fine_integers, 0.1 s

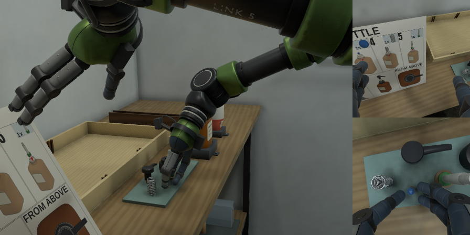R 555 -191 810, 34 2 -94, -14 -99 -7, 18, tips 0 -18 146, 12 17 147, -12 17 147. L 593 144 1076, 62 -23 -75, -38 -93 -3, 126, tips 0 75 145, 12 -74 147, -12 -74 147. Base. Camera 313 616 1188, 25 -93 -26, -97 -26 -3
55477,-19126,81050,-30387,2389,-5337,1808,0,-1788,14554,1152,1733,14684,-1152,1728,14681,59321,14402,107557,27813,-5603,10663,12610,0,7517,14543,1151,-7408,14653,-1151,-7408,14653,0,0,0

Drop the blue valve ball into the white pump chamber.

55479,-19127,81000,-30390,2393,-5338,1285,0,-1388,14554,1152,1233,14684,-1151,1228,14681,59316,14394,107556,27806,-5598,10659,12610,0,7520,14542,1151,-7410,14652,-1152,-7410,14652,-2,3,-1
